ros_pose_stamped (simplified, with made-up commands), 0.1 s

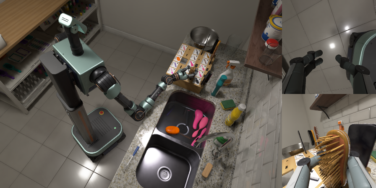R 688 -473 1088, 95 -32 4, -32 -94 -11, 0, tips 0 -4 142, 12 4 143, -12 3 143. L 131 352 386, 7 13 -99, -2 -99 -13, 32, tips 0 25 145, 12 -24 147, -12 -23 146. Base. Camera -277 -875 2193, 39 38 -84, 74 -67 4
right_pose: {position: {x: 0.6883, y: -0.4730, z: 1.0884}, orientation: {x: 0.677, y: -0.153, z: 0.715, w: 0.078}}
right_gripper: {position: 0.0000}
right_thumb: {thumb_x: 0.0000, thumb_y: -0.0041, thumb_z: 0.1418}
right_index: {index_x: 0.0115, index_y: 0.0035, index_z: 0.1432}
right_middle: {middle_x: -0.0115, middle_y: 0.0034, middle_z: 0.1430}
left_pose: {position: {x: 0.1315, y: 0.3522, z: 0.3857}, orientation: {x: -0.997, y: 0.015, z: -0.037, w: 0.067}}
left_gripper: {position: 0.0322}
left_thumb: {thumb_x: 0.0000, thumb_y: 0.0254, thumb_z: 0.1453}
left_index: {index_x: 0.0115, index_y: -0.0244, index_z: 0.1467}
left_middle: {middle_x: -0.0115, middle_y: -0.0233, middle_z: 0.1464}
base: {forward: 0.0000, left: 0.0000, turn_left: 0.000}

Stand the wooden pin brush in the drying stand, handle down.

right_pose: {position: {x: 0.6842, y: -0.4750, z: 1.0833}, orientation: {x: 0.666, y: -0.159, z: 0.725, w: 0.071}}
right_thumb: {thumb_x: 0.0000, thumb_y: 0.0100, thumb_z: 0.1344}
right_index: {index_x: 0.0115, index_y: -0.0050, index_z: 0.1397}
right_middle: {middle_x: -0.0115, middle_y: -0.0060, middle_z: 0.1390}
left_pose: {position: {x: 0.1316, y: 0.3522, z: 0.3856}, orientation: {x: -0.997, y: 0.015, z: -0.037, w: 0.066}}
left_gripper: {position: 0.0324}
left_thumb: {thumb_x: 0.0000, thumb_y: 0.0255, thumb_z: 0.1453}
left_index: {index_x: 0.0115, index_y: -0.0239, index_z: 0.1467}
left_middle: {middle_x: -0.0115, middle_y: -0.0240, middle_z: 0.1461}
